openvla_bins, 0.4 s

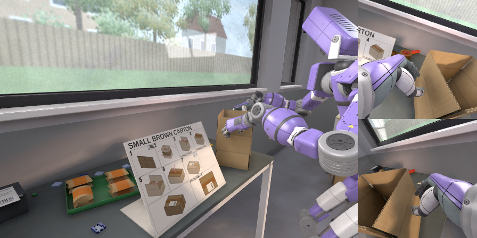R 377 -2 1263, -27 81 -51, -91 -4 42, 34, tips 15 24 123, 21 72 125, 4 73 125, -12 72 122. L 270 61 967, 21 52 83, 97 0 -24, 35, tips 16 -23 124, 21 -72 125, 4 -73 125, -12 -72 122. Base. Camera 477, 2 -98 -22

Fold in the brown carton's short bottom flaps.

122 110 107 134 130 124 60 127 119 131 128 132 130 128 128 129 128 128 128 134 103 139 118 126 129 64 127 137 131 129 124 129 128 128 129 128 128 128 128 128 128
